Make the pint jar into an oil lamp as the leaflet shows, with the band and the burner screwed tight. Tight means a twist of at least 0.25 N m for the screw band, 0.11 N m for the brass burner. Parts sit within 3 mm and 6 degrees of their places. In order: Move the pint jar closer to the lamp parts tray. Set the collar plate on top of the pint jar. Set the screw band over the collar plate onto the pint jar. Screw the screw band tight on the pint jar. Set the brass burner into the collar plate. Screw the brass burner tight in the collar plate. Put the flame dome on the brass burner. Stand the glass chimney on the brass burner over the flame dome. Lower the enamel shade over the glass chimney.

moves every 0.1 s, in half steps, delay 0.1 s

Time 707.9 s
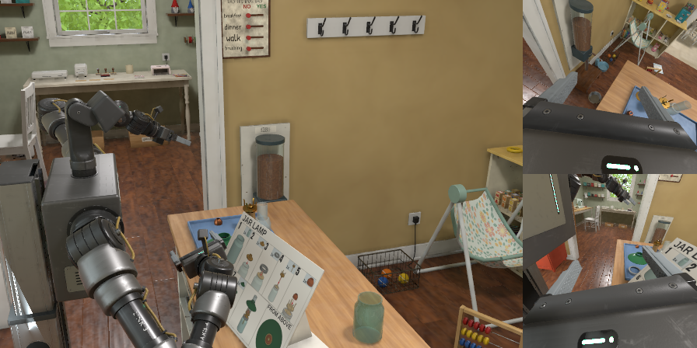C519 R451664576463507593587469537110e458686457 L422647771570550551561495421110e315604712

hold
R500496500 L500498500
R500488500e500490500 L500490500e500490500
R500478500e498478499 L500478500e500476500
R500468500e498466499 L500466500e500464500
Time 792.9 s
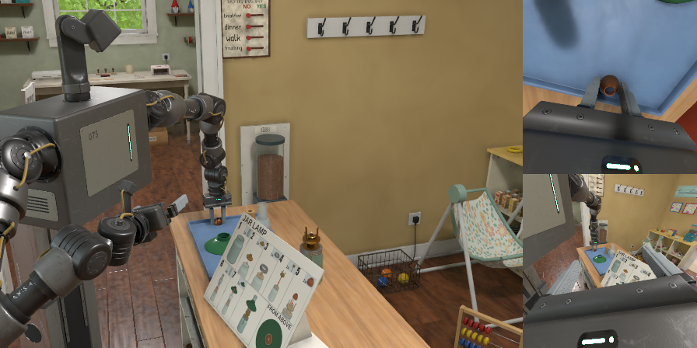C519 R441613527526507596592469478110e376635428 L458727740500600500406500467034e455599712

hold
hold
hold
hold
L501468498
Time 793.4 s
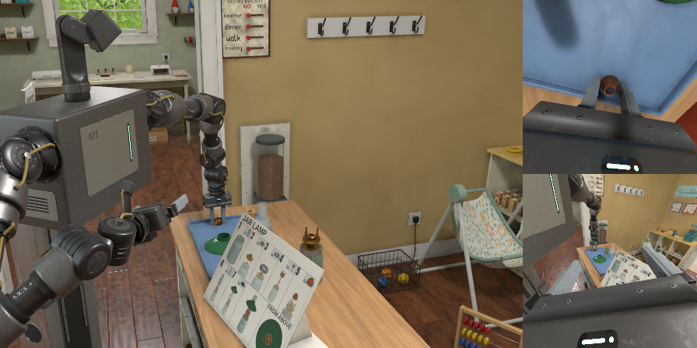C519 R441613527526507596592469478110e376635428 L458727740500600500406500467034e455600712

L503436492502498501500
Re500502500 L510422473500492500500e444410531
L519426448499488502500e450422522
Re498498499 L532432425499484502500e461434513
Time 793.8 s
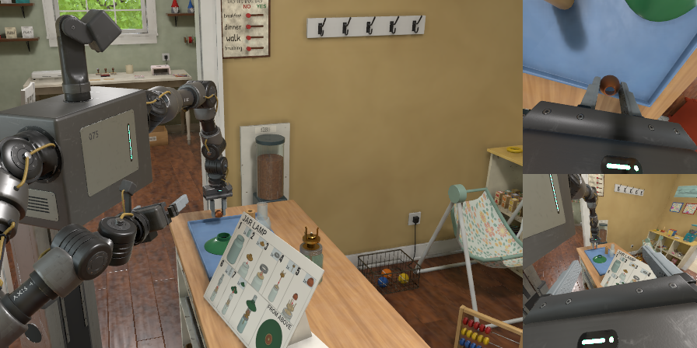C519 R441613527526507596592469478110e376635428 L459715737501600500407501463034e448587717

L544444402498480499500
L550456389500476500500
L554462383499474502500
L553466384499472502500
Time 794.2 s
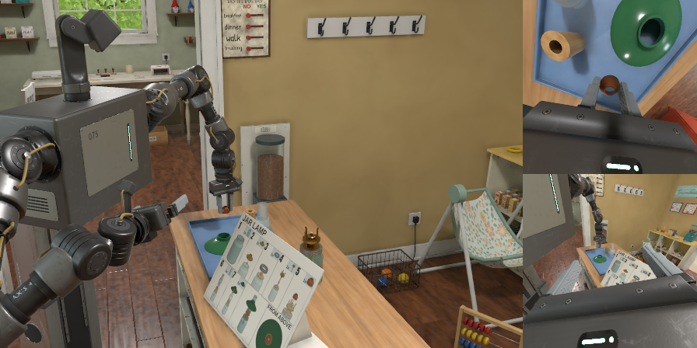C519 R441613527526507596592469478110e376635428 L468703716501600500414501449034e441577719

L558466385500472500500
L562466390500474500500
L566466390499474502500
L570468391499472502500
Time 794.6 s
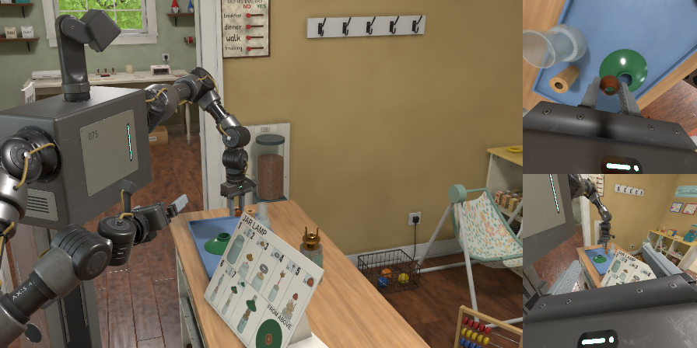C519 R441613527526507596592469478110e376635428 L479697695501600500424501435034e445579717

L574468393500472500500
L577466400500472500500
L580466402500472500500
L585466405500472500500
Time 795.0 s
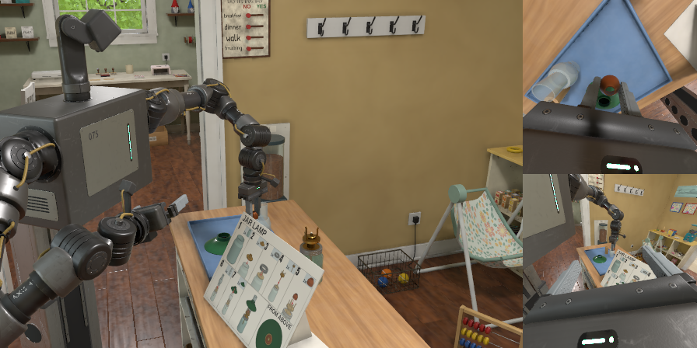C519 R441613527526507596592469478110e376635428 L496689671501600500440500420034e459588712

L587466406500472500500e594526432
L592466409502472501500e593514426
L594466413502474501500e590498420
L596468414500474500500e591476411
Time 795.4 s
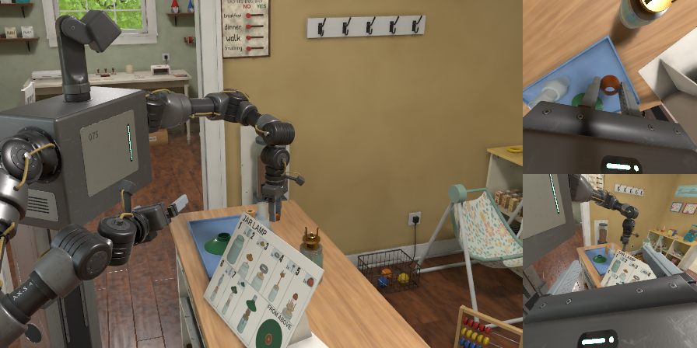C519 R441613527526507596592469478110e376635428 L515681652500600500458500409034e477594699

L595468419501474498500e583456408
L591474425501476498500e576454404
L581484433501478498500e557460411
L558500454501484498500e540474431
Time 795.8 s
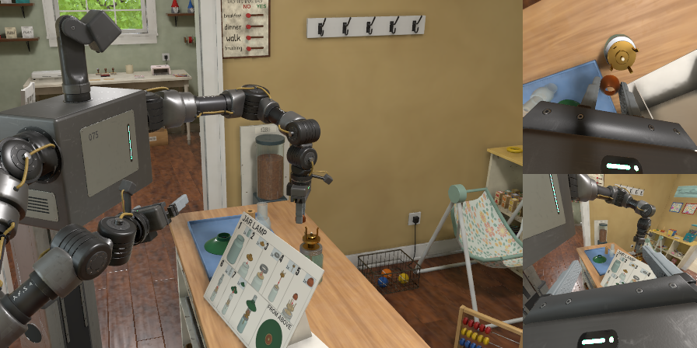C519 R441613527526507596592469478110e376635428 L534676635500600500475500403034e495587679

L532512476500492500500e523492457
L513512491
L503506499498498499500
hold
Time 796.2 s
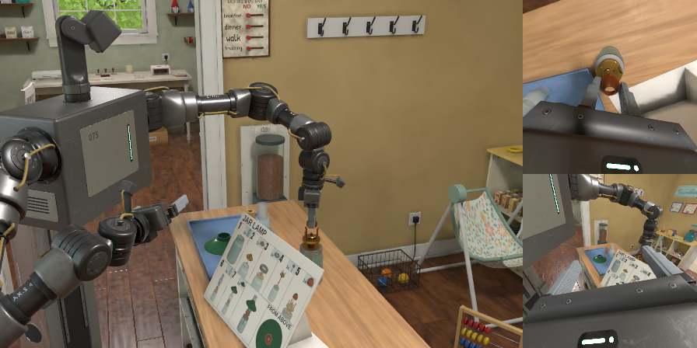C519 R441614527526507596592469478110e376635428 L541677630500600500480500402034e501584669

hold
hold
hold
L500516500
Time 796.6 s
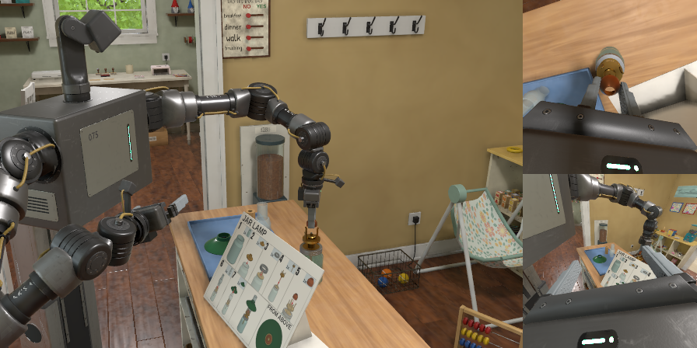C519 R441613527526507596592469478110e376635428 L541677630501600500481500402034e501584669

L498530499
L497534501
L500526500
L500524500
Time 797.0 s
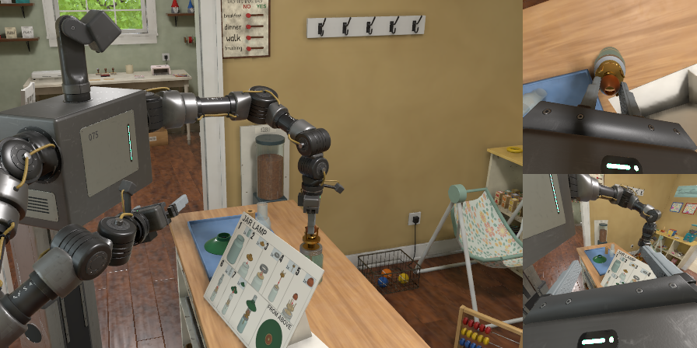C519 R441613527526507596592469478110e376635428 L541683630500600500481500402034e501587668

L500522500
L500522500
L500522500
L500514500
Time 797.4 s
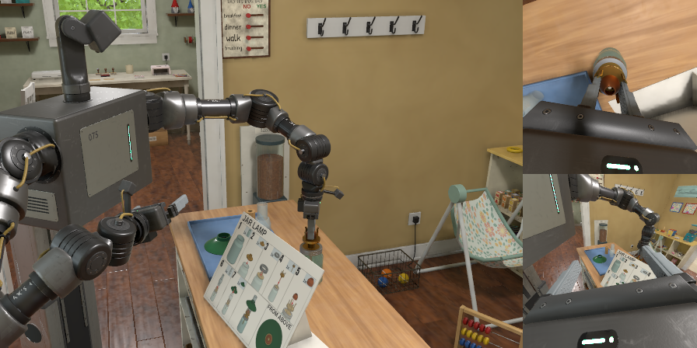C519 R441613527526507596592469478110e376635428 L541687630500600500481500402034e501590667

hold
hold
L500502500500500500512
hold
hold
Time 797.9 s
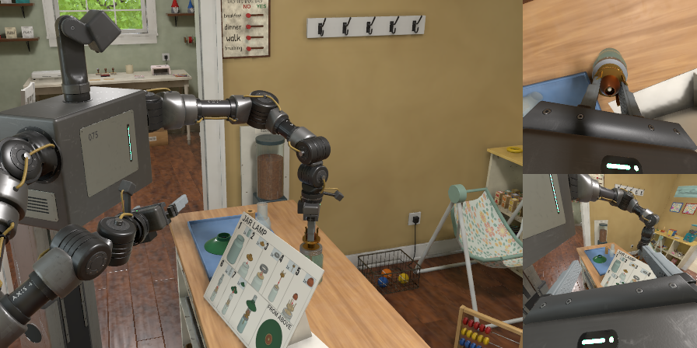C519 R441613527526507596592469478110e376635428 L541688630501600500481500402034e501591667

hold
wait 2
L500472500
L499442502
L498424503
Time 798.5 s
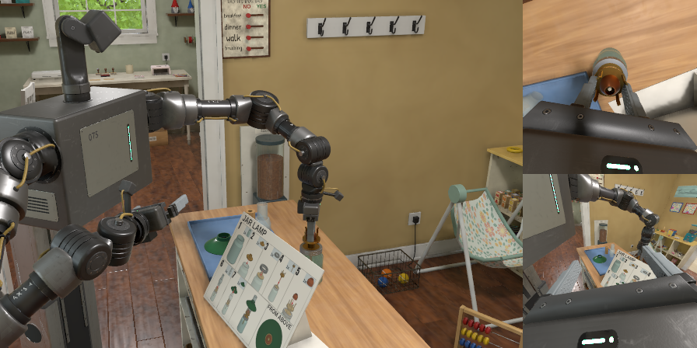C519 R441613527526507596592469478110e376635428 L541688630500600500481500402046e501590668

L491424511503496499520e493452519
L480438530506488494500e482456536
L468456553509480489500e469462556
L454478579510472485500e454474571
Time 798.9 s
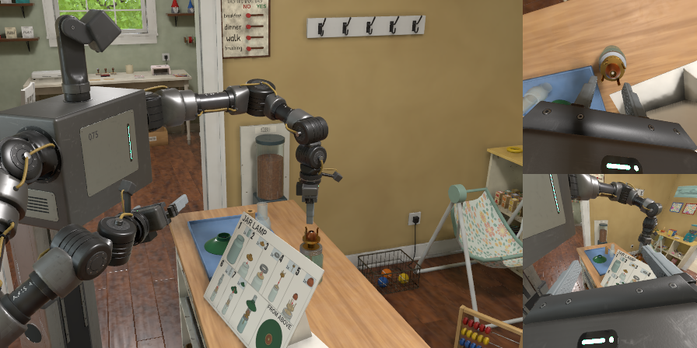C519 R441613527526507596592469478110e376635428 L539672633503600502485502401047e499581673

L445494596511466483500
L438508603510462480500
L440514604511462479500
L437520605511462476500
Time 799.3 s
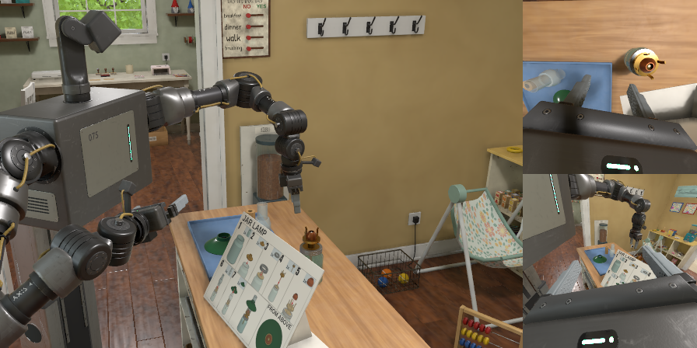C519 R441613527526507596592469478110e376635428 L528670652514598511509510401066e487579689

L438520603509464475500
L437522605507464474500
L440520604506464473500
L439522606506464473500
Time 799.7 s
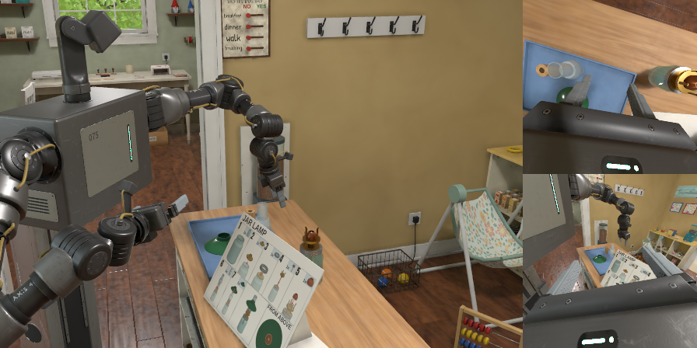C519 R441613527526507596592469478110e376635428 L515674673527594523537512408066e470584705

L442522601504466472500
L448524588503472473500
L458526573502478478500
L474526552501484484500
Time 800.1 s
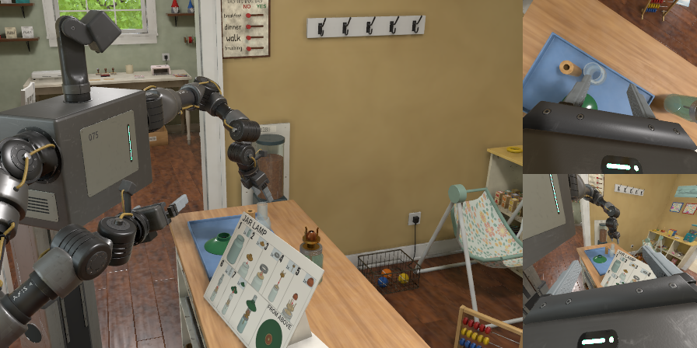C519 R441613527526507596592469478110e376635428 L503679694538586533560505420066e448587717

L489524531501490491500
L499516516
hold
hold
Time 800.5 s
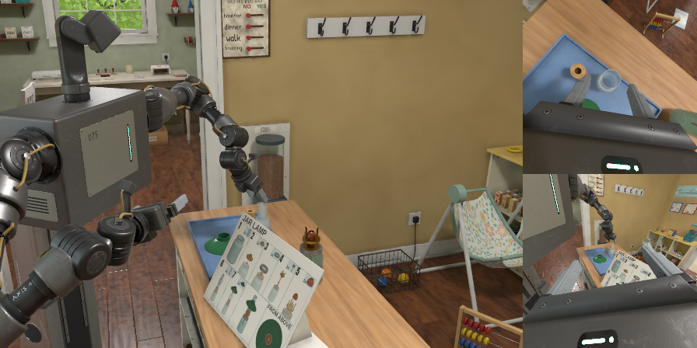C519 R441613527526507596592469478110e376635428 L500683702541583537566501425066e440587719

hold
hold
hold
L507520500
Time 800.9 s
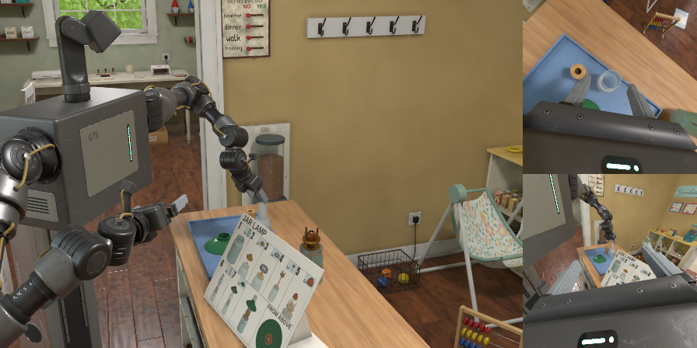C519 R441613527526507596592469478110e376635428 L500684702541583537566501425066e440587719

L512540503498500499500e533496490
L516546505e541496488
L513542506e538502486
L510540507e535506487
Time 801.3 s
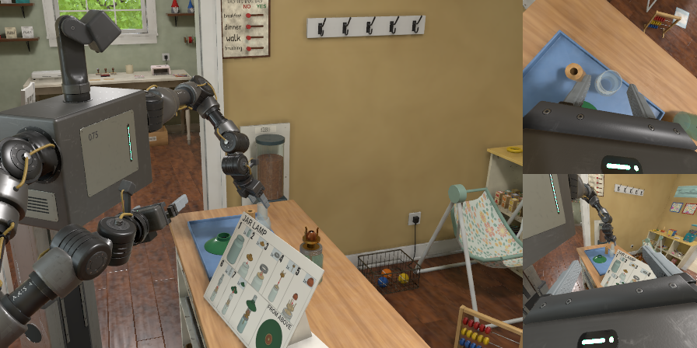C519 R441613527526507596592469478110e376635428 L501689703541583537566500425066e446587717

L507540507
L507538507
L507534507
L505522503
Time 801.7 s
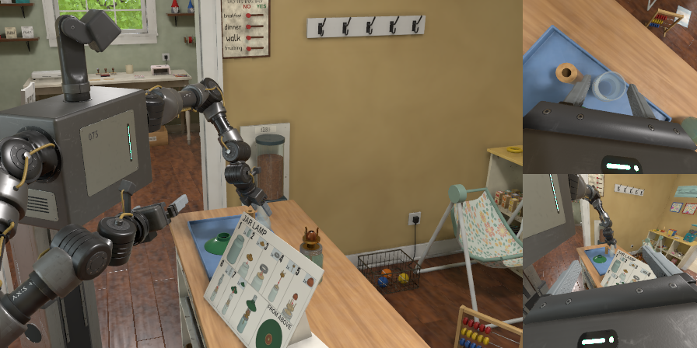C519 R441613527526507596592469478110e376635428 L504699704542583537566500425066e453588714

hold
hold
hold
L500498500
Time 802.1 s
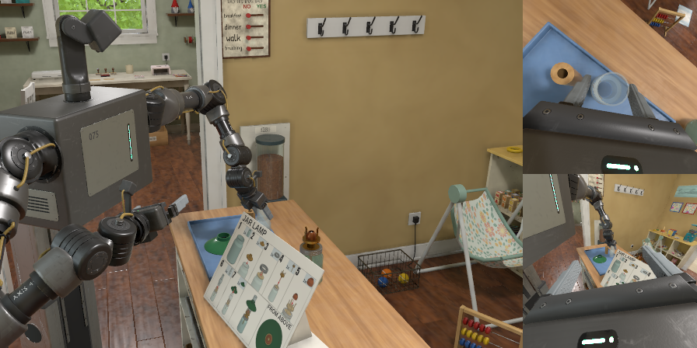C519 R441613527526507596592469478110e376635428 L504702705542583537566500425066e455589713

L500500500500500500460
L500500500500500500460
L500500500500500500460
L500498500500500500460
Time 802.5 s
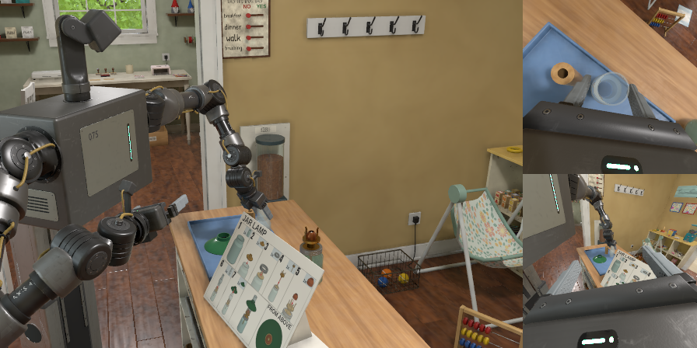C519 R441613527526507596592469478110e376635428 L504701705542583537566500425064e455589713

L500498500500500500460
L500500500500500500490
L500500500500500500490
L500500500500500500490
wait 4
L499470497
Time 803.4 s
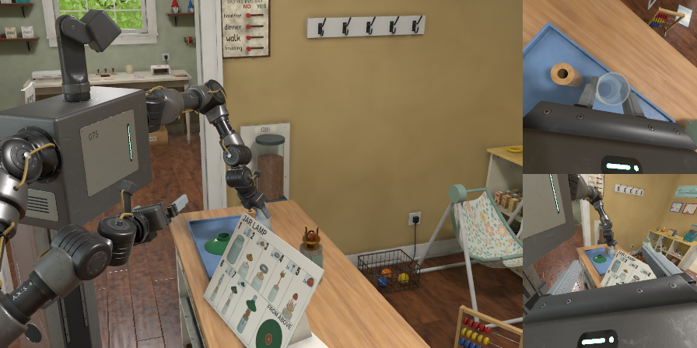C519 R441613527526507596592469478110e376635428 L505701705542583537566500425041e455589713

L503440492500502500500
L510424480501506498500
L518424464501510498500
L529426445500514500500
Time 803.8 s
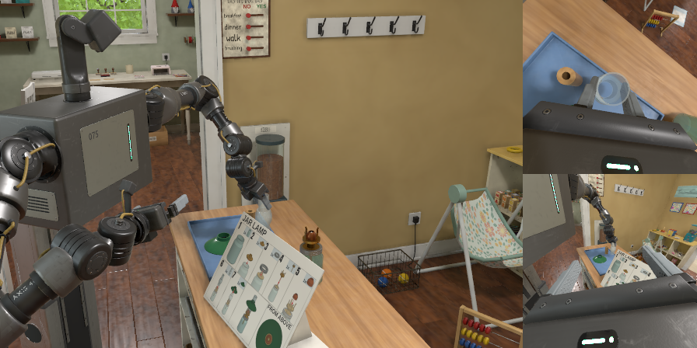C519 R441613527526507596592469478110e376635428 L506690702543583535564500423041e449587716

L537430431500518500500
L546432418500522500500
L550432408500524500500
L551436402500526500500
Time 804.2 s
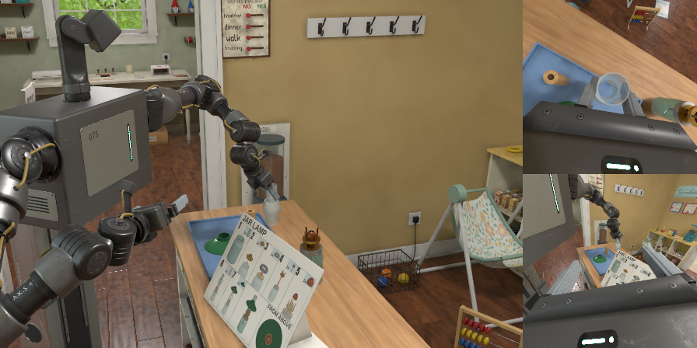C519 R441613527526507596592469478110e376635428 L512676689547583530554499416041e451586715

L553438399500526500500
L553440399502526501500
L554440397502528501500
L553440396500528500500
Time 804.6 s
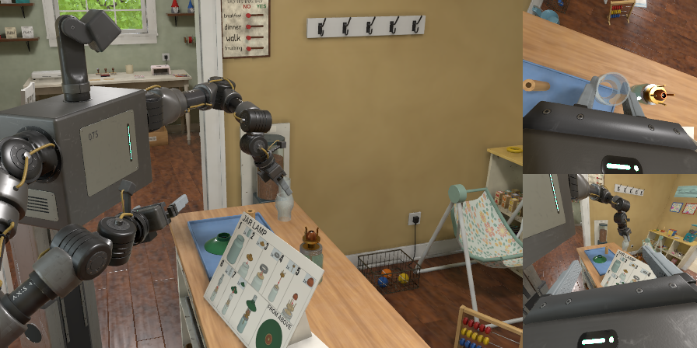C519 R441613527526507596592469478110e376635428 L525662666552583519535500406041e466585708

Re502500501 L550442397500528500500e568468446
L550446397500528500500e568448439
L552452398500526500500e562444437
L548468407498524499500e551464443
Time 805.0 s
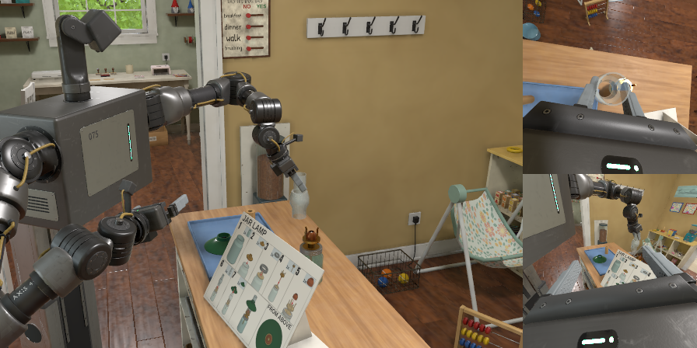C519 R441613527526507596592469478110e376635428 L536650645555583509516500401041e480578696

L538488422498522499500e539484454
L525512450498514499500
L512526474498508499500
L503524492
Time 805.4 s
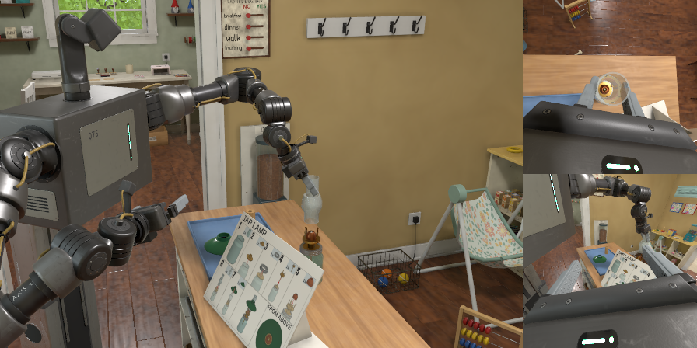C519 R441613527526507596592469478110e375635428 L543649630556583501503500400041e489574686

hold
hold
hold
L499514502502500501500
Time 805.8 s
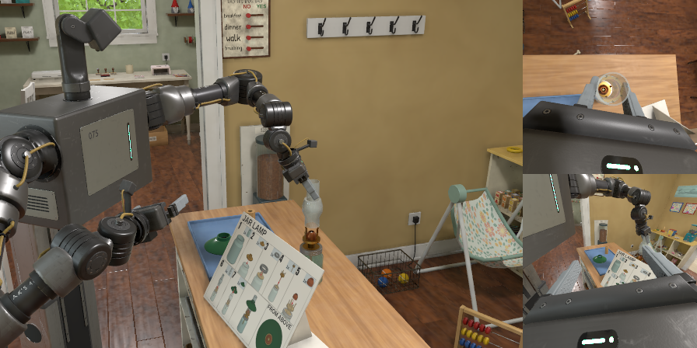C519 R441613527526507596592469478110e375635428 L543651630556583501502499400041e490575686

L498530503
L500534504
L499528502
L499524502
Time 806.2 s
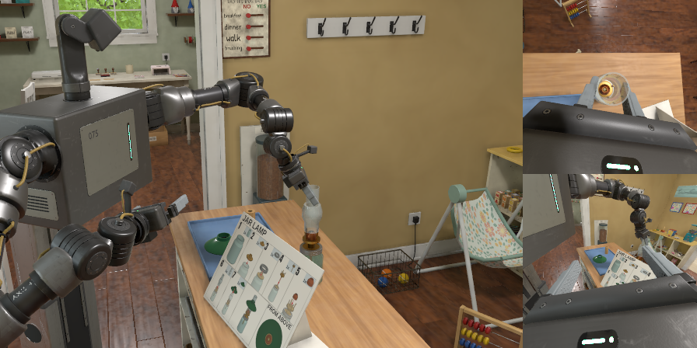C519 R441613527526507596592469478110e375635428 L543657631555583501502500400041e490578686

L498524499
L498522499
L500520500
L500514500
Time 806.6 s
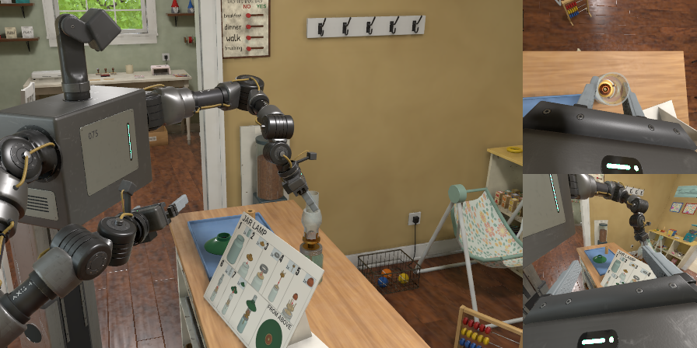C519 R441613527526507596592469478110e375635428 L543662630555583501502500400041e491580685

hold
hold
hold
hold
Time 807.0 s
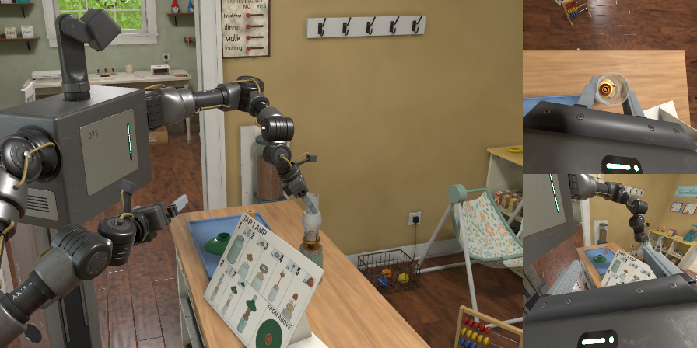C519 R441613527526507596592469478110e375635428 L543663630556583501502500400041e491581685

L500500500499500502521
hold
hold
hold
hold
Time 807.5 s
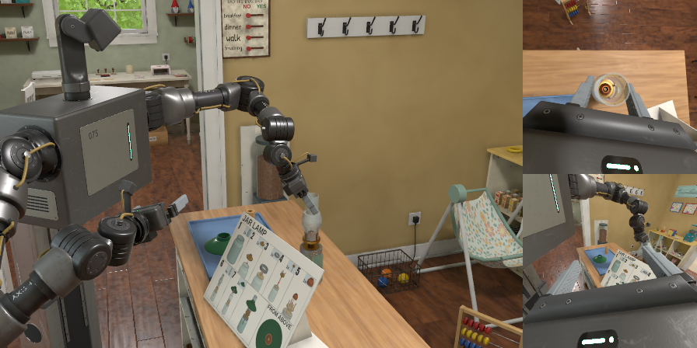C519 R441613527526507596592469478110e375635428 L543663630555583501502500400061e490581685

hold
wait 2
L490472501
L481442500
L476424501e495458504
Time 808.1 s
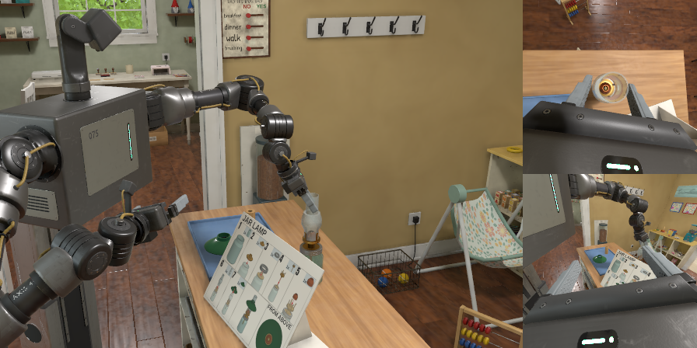C519 R442613527526507596592469478110e375635428 L542659630555583501502500400062e490580686

L472426506502498501510e494450501
L465444525501492503500e485458512
L456472546500486504500e474470526
L447508571500480504500e462490540
